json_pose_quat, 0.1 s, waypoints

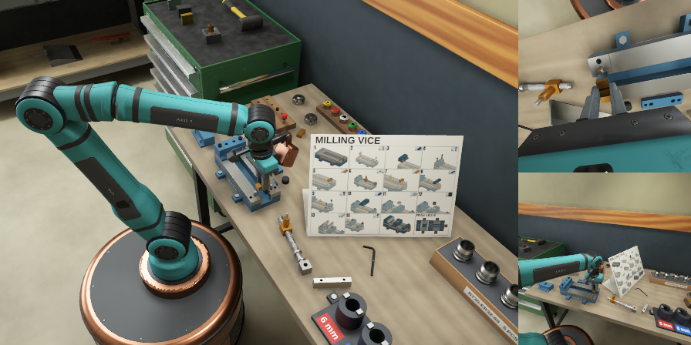R 334 -161 903, 4 -4 -100, 1 100 -4, 19. Camera -142 -941 1842, 36 62 -70, 87 -50 1
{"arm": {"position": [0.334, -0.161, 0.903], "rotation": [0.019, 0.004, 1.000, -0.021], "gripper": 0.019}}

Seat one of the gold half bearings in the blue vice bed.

{"arm": {"position": [0.333, -0.161, 0.897], "rotation": [0.018, 0.003, 1.000, -0.021], "gripper": 0.000}}
